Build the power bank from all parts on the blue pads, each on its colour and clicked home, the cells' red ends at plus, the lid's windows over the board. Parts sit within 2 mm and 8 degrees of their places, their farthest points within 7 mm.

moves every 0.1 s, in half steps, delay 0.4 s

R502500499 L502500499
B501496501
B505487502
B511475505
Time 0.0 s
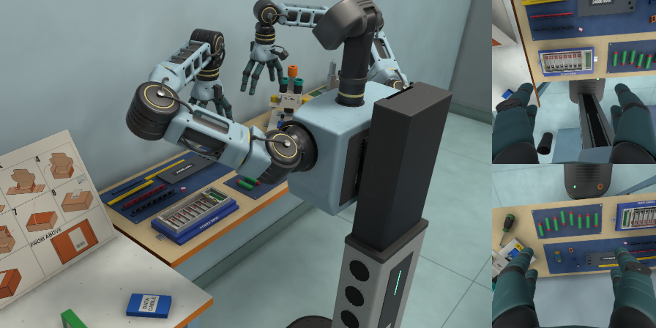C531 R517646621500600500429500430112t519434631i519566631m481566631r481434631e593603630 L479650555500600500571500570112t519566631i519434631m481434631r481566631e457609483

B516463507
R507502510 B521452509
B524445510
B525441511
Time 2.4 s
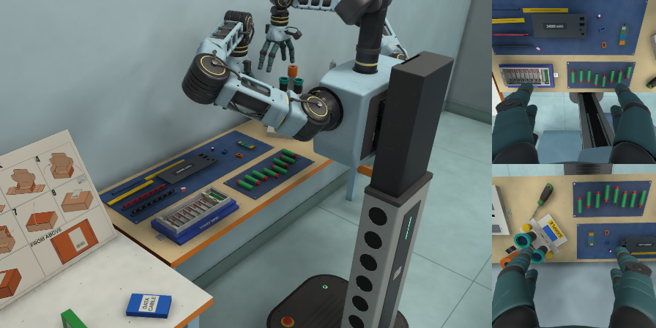C531 R531646672500600500434500425112t519434631i519566631m481566631r481434631e605603686 L497651604500600500567500575110t519563632i519436631m481436631r481564631e480609530

L411592450501580502500t500489500i500511500m500511500r500489500
L408596450501582502500t500488500i500512500m500512500r500488500
L405596449501584502500t500488500i500511500m500511500r500489500
L405596449500584503500t500488500i500511500m500511500r500489500e509540457
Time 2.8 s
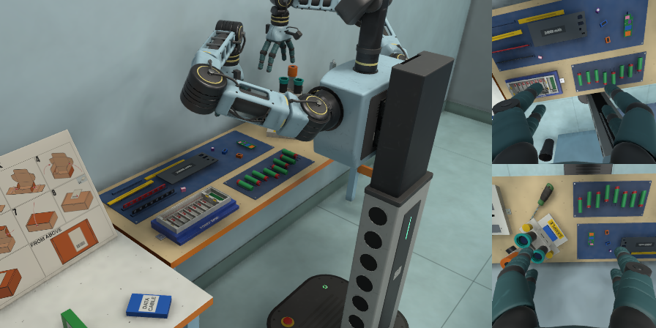C531 R531646672500600500434500425112t519434631i519566631m481566631r481434631e605603686 L488660599501600500585500553080t519547631i519451631m481451631r481549631e479616524

L405596449500584503500t500488500i500512500m500512500r500488500
L406596451501584502500t500488500i500512500m500512500r500488500
L408598450501582502500t500488500i500512500m500512500r500488500
L411602450501580502500i500513500m500513500r500487500
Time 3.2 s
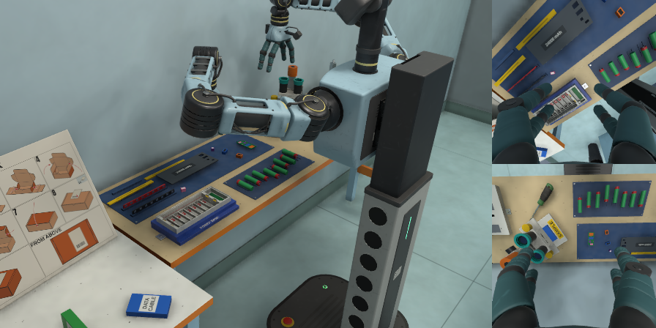C531 R531646672500600500434500425112t519434631i519566631m481566631r481434631e605603686 L472677591501600500600499507052t519533631i519464631m481464631r481536631e479626515

L417604456500574503500t500494500i500511500m500511500r500489500
L433604464500560503500t500496500i500506500m500506500r500494500
L453596475500544503500t500496499i500504498m500504498r500496498
L475574486501526502500t500499500i500502500m500502500r500498500
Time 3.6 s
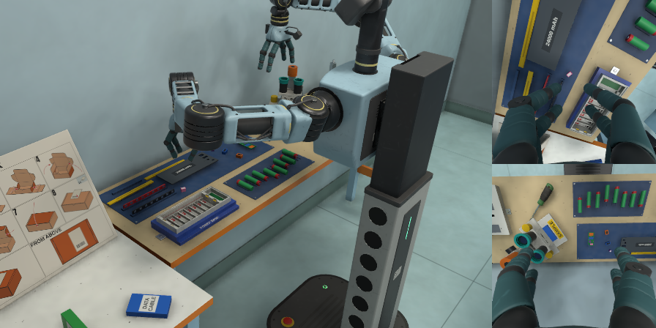C531 R531646672500600500434500425112t519434631i519566631m481566631r481434631e605603686 L454696582501600500589499455022t519518631i519480632m481480632r481520631e480631510

L488548494i500501500m500501500r500499500
L497524500
L501512502
L503506500
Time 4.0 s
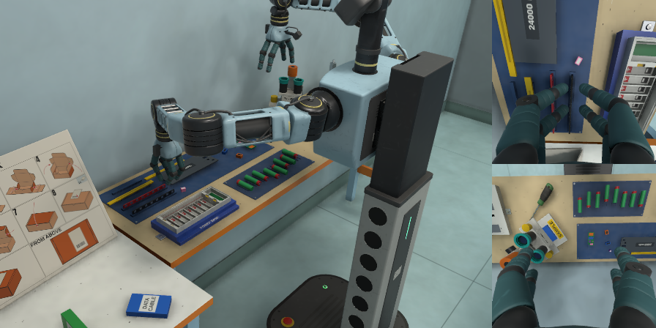C531 R531646672500600500434500425112t519434631i519566631m481566631r481434631e605603686 L446711578501600500576499435013t519514631i519485631m481485631r481515631e480636512

hold
hold
hold
hold
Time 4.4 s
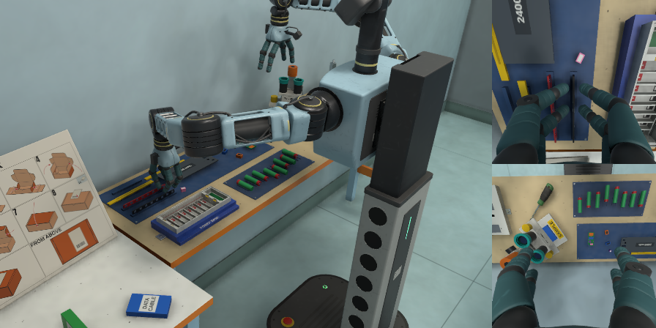C531 R531646672500600500434500425112t519434631i519566631m481566631r481434631e605603686 L446714578501600500575499434013t519515631i519485631m481485631r481515631e479637512

hold
L503496500
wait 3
L506514505500500503500
L510528510e493500515
L510534510
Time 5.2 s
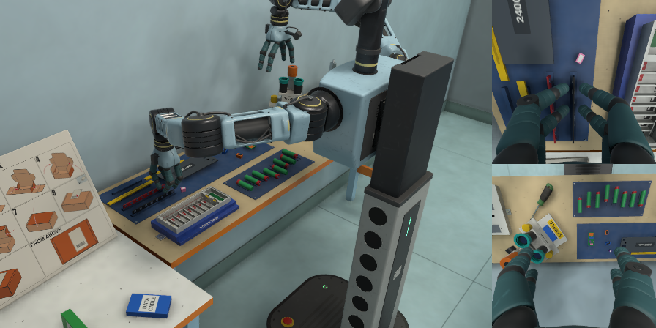C531 R531646672500600500434501425112t519434631i519566631m481566631r481434631e605603686 L446714578501600500575499434013t519515631i519485631m481485631r481515631e479637512

L506530505
L504518502
hold
hold
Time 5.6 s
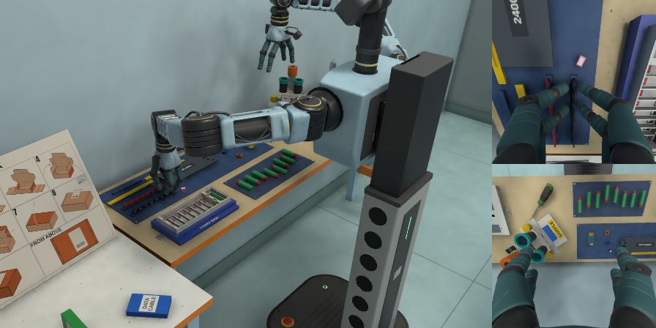C531 R531646672500600500434501425112t519434631i519566631m481566631r481434631e605603686 L447717579500600500575500434013t519515631i519485631m481485631r481515631e479637514

hold
Lt500495500i500505500m500505500r500495500
hold
L502500499t500494500i500505500m500505500r500495500
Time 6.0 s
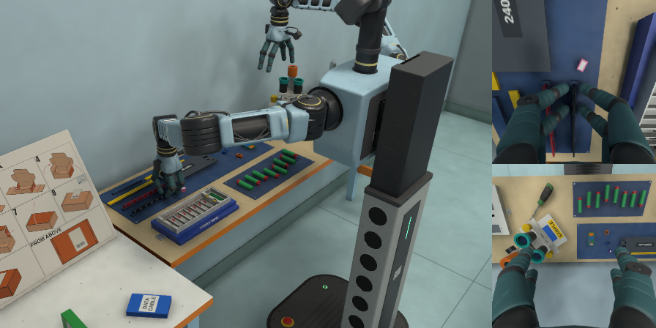C531 R531646672500600500434501425112t519434631i519566631m481566631r481434631e605603686 L447720579500600500575500434013t519515631i519485631m481485631r481515631e478637515

Lt500494500i500505500m500505500r500495500
Lt500494500i500505500m500505500r500495500
Lt500499500i500501500m500505500r500495500
Lt500497498i500505498m500505498r500496498
Lt500493496i500510495m500510495r500492495
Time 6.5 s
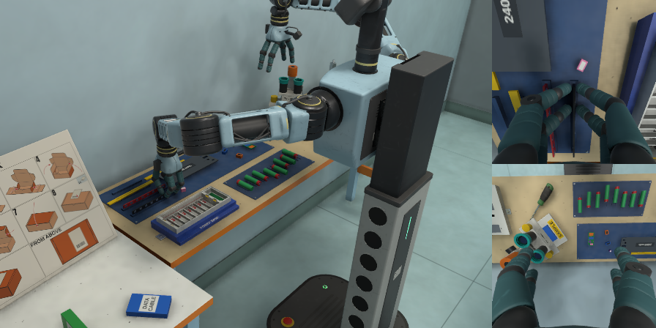C531 R531646672500600500434500425112t519434631i519566631m481566631r481434631e605603686 L447720579500600500575500434003t519509631i519490631m481490631r481510631e478637515

L501498502t500490495i500514493m500513493r500488493
L503488500t500491496
L504470499
L511440495
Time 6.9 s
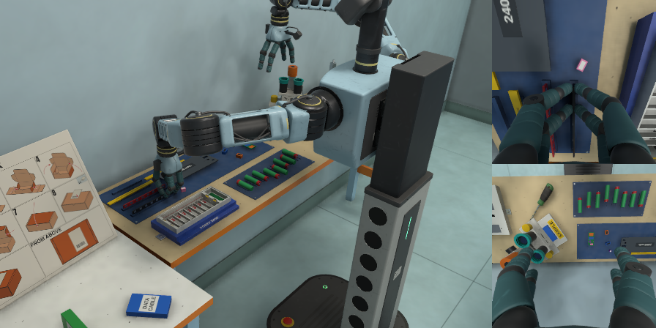C531 R531646672500600500434500425112t519434631i519566631m481566631r481434631e605603686 L447720579500600500575500434000t519507631i519491631m481492632r481508631e478637515

L522414487502500499500
L548410468505500497500
L575424450507500495500
L597452436507500493500
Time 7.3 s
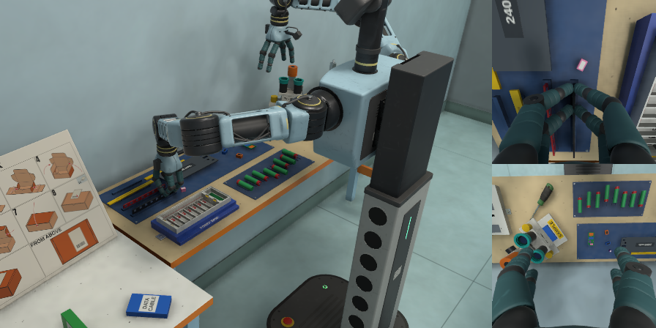C531 R531646672500600500434501425112t519434631i519566631m481566631r481434631e605603686 L447716579500600500575500434000t519506631i519492631m481493631r481507631e479636513

L608478428509500491500
L613494425509500489500
L612502426509500489500
L598506438507500490500e587526429
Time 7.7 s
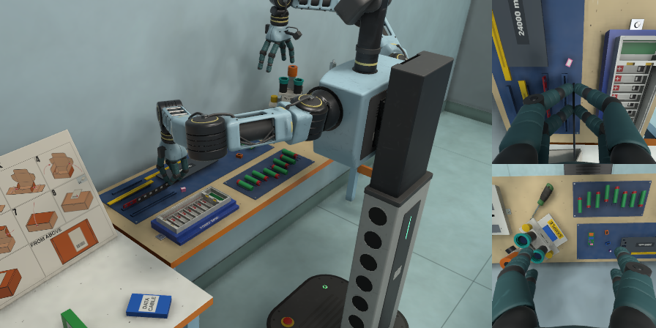C531 R531646672500600500434500425112t519434631i519566631m481566631r481434631e605603686 L455704573501600503575501434000t519506631i519492631m481493631r481507631e486635500

L579508452e571522447
L548512471504500495500
L524514485
L509514496
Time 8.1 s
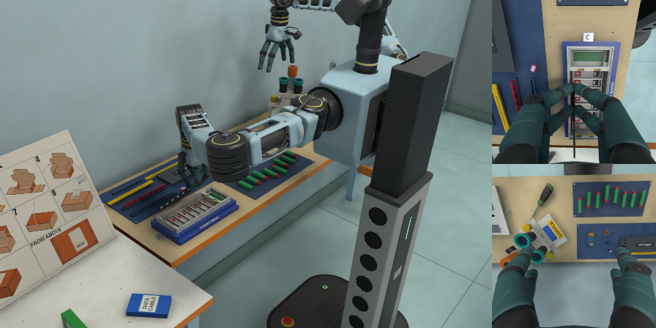C531 R531646672500600500434500425112t519434631i519566631m481566631r481434631e605603686 L473703561506599509575501434000t519506631i519492631m481493631r481507631e501639485

L504510499499500498500
L503506500
hold
hold
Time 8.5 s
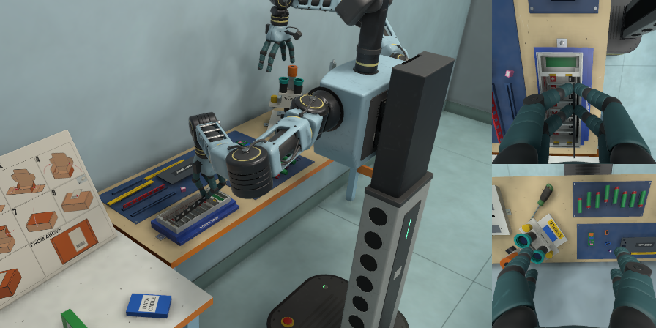C531 R531646672500600500434500425112t519434631i519566631m481566631r481434631e605603686 L481705556508599511575501434000t519506631i519492631m481493631r481507631e507641481

hold
L507508495495504493500
L510520493491508487500
L510528493491508487500
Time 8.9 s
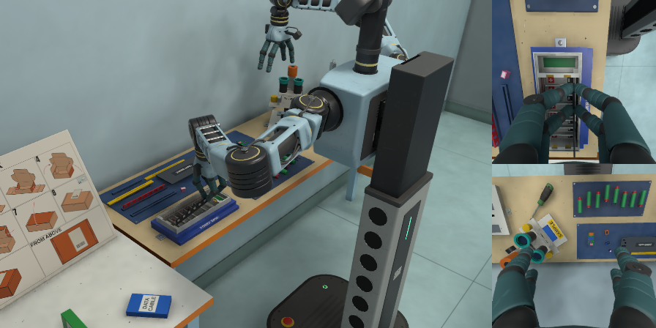C531 R531646672500600500434501425112t519434631i519566631m481566631r481434631e605603686 L481706556509599510575500434000t519506631i519492631m481493631r481507631e506641481

L508526497
L504520499499500498500
L503512498502496499500
L502506496502494499500r500490496
L500504497502494499500
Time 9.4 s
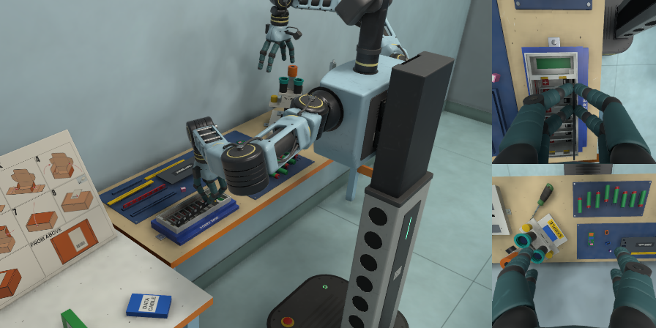C531 R531646672500600500434500425112t519434631i519566631m481566631r481434631e605603686 L482709555515599506573493432000t519507631i519492631m481493631r481507630e503640483

hold
L498504497502500499500
L499504496502504499500
L498504494
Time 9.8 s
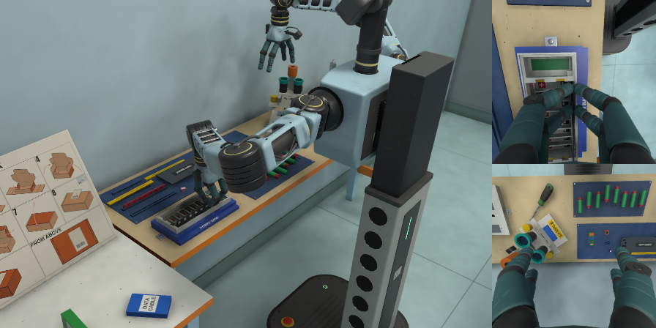C531 R531646672500600500434500425112t519434631i519566631m481566631r481434631e605603686 L483711555515599505574492433000t519507631i519492631m481492630r481507630e503640483

hold
L495502493503498498500
L495502493
hold
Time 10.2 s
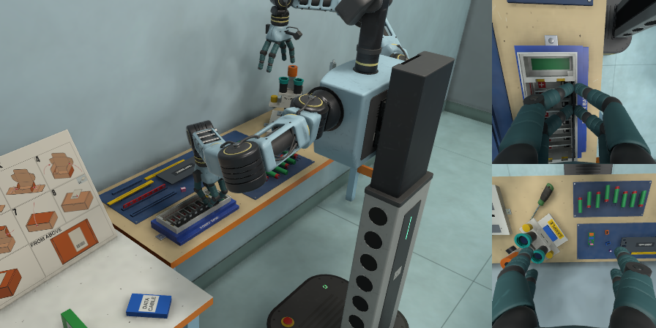C531 R531646672500600500434500425112t519434631i519566631m481566631r481434631e605603686 L483711556514599505573492432000t519507631i519492631m481493630r481507630e502640483

hold
L502500499500500500500
L504498502501500502500
L505492504509500499500
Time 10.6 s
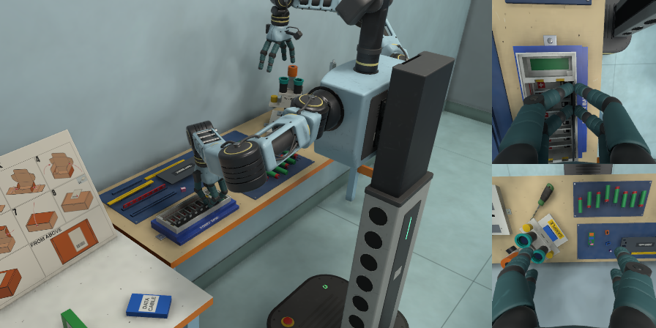C531 R531646672500600500434500425112t519434631i519566631m481566631r481434631e605603686 L482711555515599505573492432000t519507631i519492631m481493630r481507630e503640483

L504486502518500497500
L503482500524498495500
L503480498522498497500
L502486499515498497500
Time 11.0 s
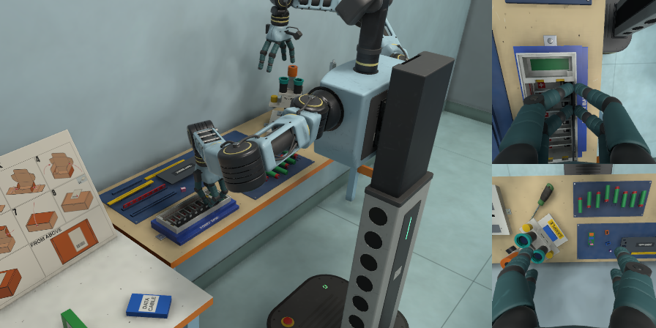C531 R531646672500600500434501425112t519434631i519566631m481566631r481434631e605603686 L483711556514599506573494432000t519507631i519492631m481493630r481507630e503640483

hold
hold
hold
hold
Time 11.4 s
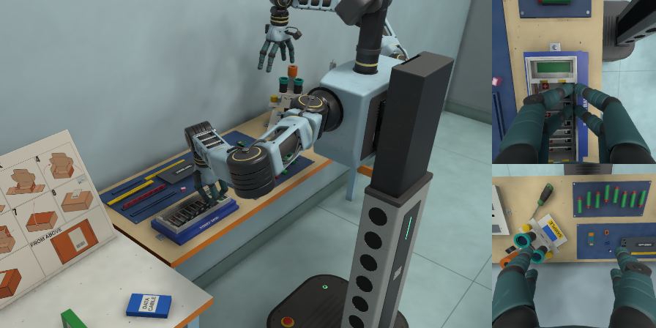C531 R531646672500600500434500425112t519434631i519566631m481566631r481434631e605603686 L483708556516597517574500432000t519507631i519492631m481493630r481507630e509641479

hold
L503504500498500504500
L503508500496500505500
L503512500493500507500
L503514500491500509500
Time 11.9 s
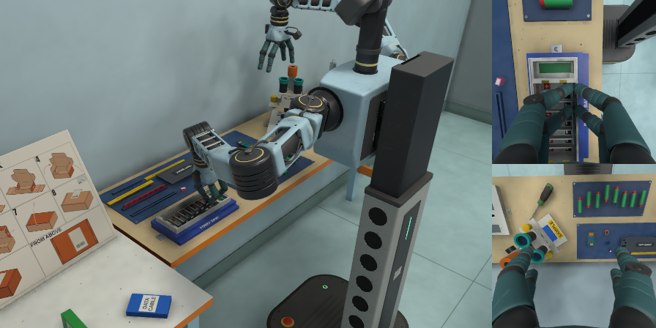C531 R531646672500600500434501425112t519434631i519566631m481566631r481434631e605603686 L483708556517597518574500433000t519507631i519492631m481493630r481508630e509641479

L503512500493500507500
L502510499493500505500
L500506497495500503500
hold
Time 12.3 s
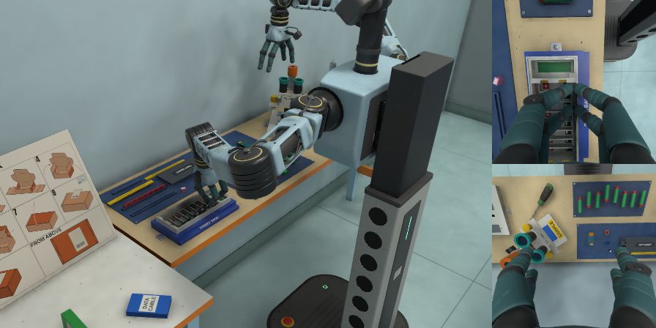C531 R531646672500600500434501425112t519434631i519566631m481566631r481434631e605603686 L483711556513598514574500433000t519507631i519492631m481493630r481508630e508640480

hold
hold
Lt500493497i500510495m500508497r500492497
Lt500498499i500504499m500503499r500497499
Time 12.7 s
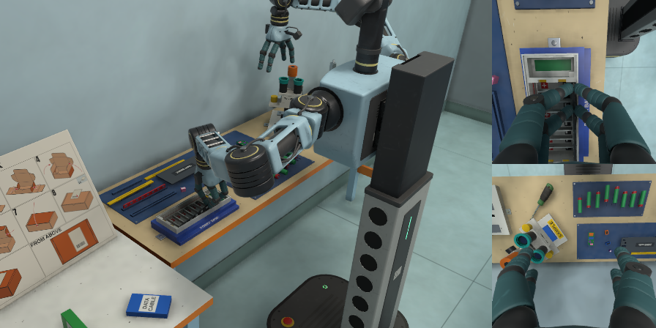C531 R531646672500600500434501425112t519434631i519566631m481566631r481434631e605603686 L482712556511599512574500433000t519507631i519492631m481493630r481508630e507640481

Lt500501500i500499500m500499500r500501500
Lt500503500i500497500m500497500r500503500
Lt500505500i500495500m500495500r500505500
Lt500508500i500494500m500494500r500507500
Lt500505500i500496500m500496500r500504500
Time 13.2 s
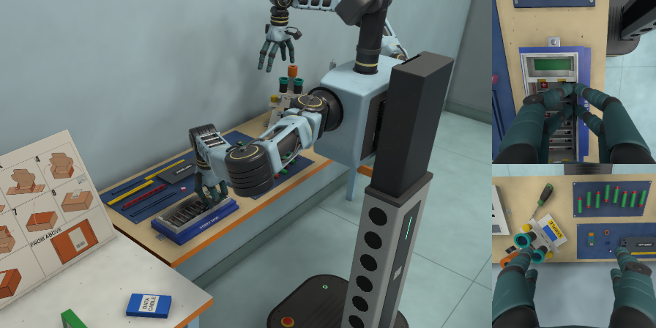C531 R531646672500600500434501425112t519434631i519566631m481566631r481434631e605603686 L482712556511599512574500433001t519508631i519491631m481491631r481509631e507640481

hold
L500496500
L497490502
L489482508498498501500
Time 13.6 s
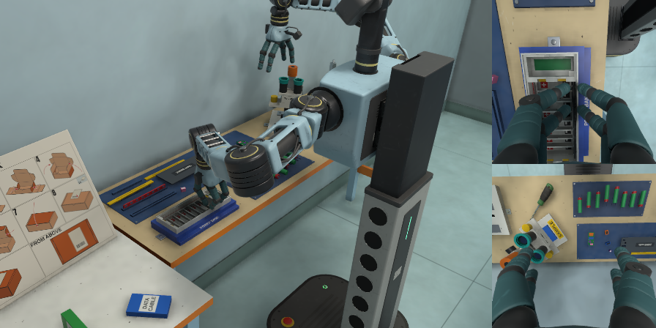C531 R531646672500600500434501425112t519434631i519566631m481566631r481434631e605603686 L482712556511599512574500433013t519515631i519485631m481486631r481515631e507640481

L461480528497498502500
L431482549495498506500
L406490564493500507500
L396494574491500509500
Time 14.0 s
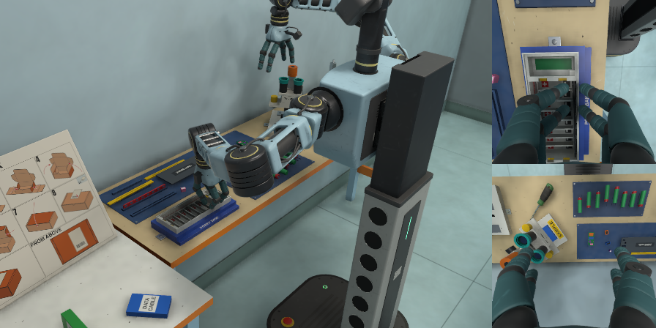C531 R531646672500600500434501425112t519434631i519566631m481566631r481434631e605603686 L481710556511599511574500433014t519515631i519485631m481486631r481515631e506640481

L390496576491500509500e410480598
Re497498500 L391498577493498510500e420476605
L388498577493498510500
L391502575493498510500
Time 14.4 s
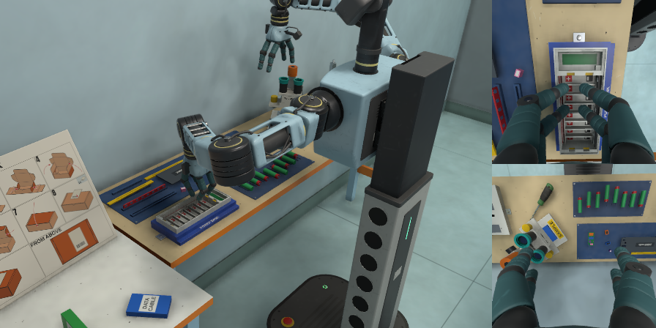C531 R531646672500600501434501425112t519434631i519566631m481566631r481434631e605603686 L465709567508599507574499433014t519515631i519485631m481486631r481515631e493638492

L403508567493498510500
L421518554494500509500
L451522535
L477520516499500506500
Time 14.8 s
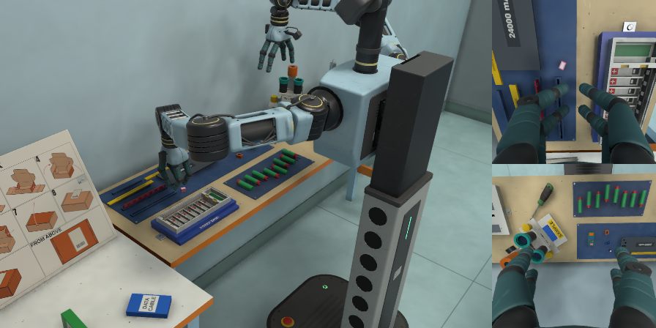C531 R531646672500600501434501425112t519434631i519566631m481566631r481434631e605603686 L447709579504600502575498434014t519515631i519485631m481486631r481514631e480634510

L495516503
L499510498
L502506499
hold
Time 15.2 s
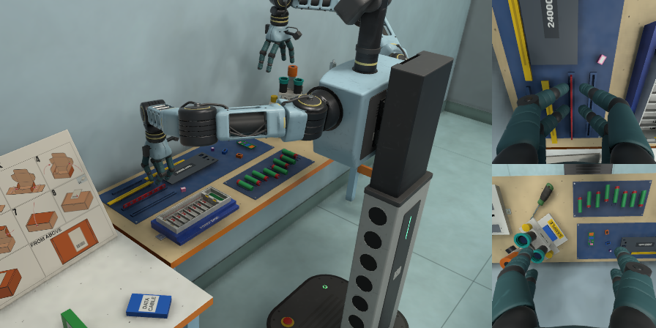C531 R531646672500600500434501425112t519434631i519566631m481566631r481434631e605603686 L438713585501600500575499434014t519515631i519485631m481486631r481514631e476635522

hold
hold
hold
L504516502
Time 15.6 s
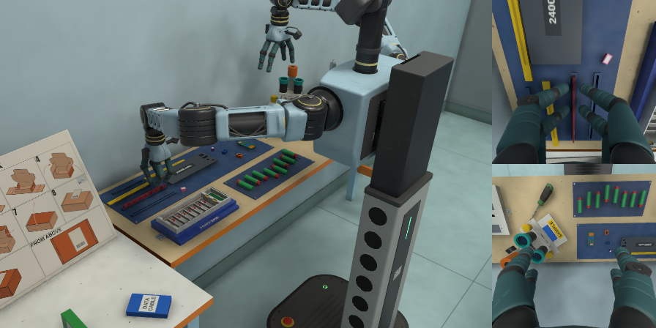C531 R531646672500600500434500425112t519434631i519566631m481566631r481434631e605603686 L438714585500600500575500434014t519515631i519485631m481486631r481514631e476635522

L506532505
L506538505
L505532504
hold
L503508500
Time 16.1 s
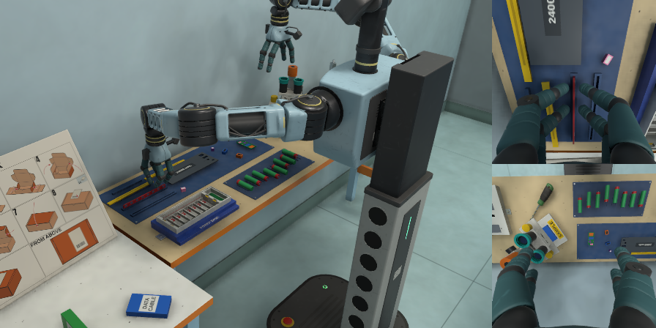C531 R531646672500600500434501425112t519434631i519566631m481566631r481434631e605603686 L438716585500600500575500434014t519515631i519485631m481486631r481514631e476636523

hold
hold
hold
Lt500494500i500505500m500505500r500496500
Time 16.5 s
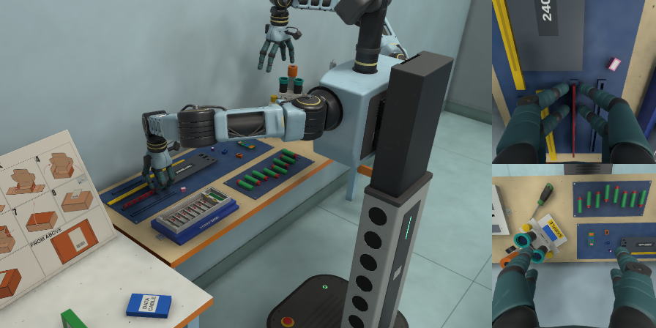C531 R531646672500600500434501425112t519434631i519566631m481566631r481434631e605603686 L439721586500600500575500434014t519515631i519485631m481486631r481514631e476638524

hold
Lt500494500i500505500m500505500r500496500
Lt500494500i500506500m500505500r500495500
Lt500495500i500505500m500505500
Lt500499500i500501500m500501500r500495500
Lt500497499i500503499m500502499r500499500
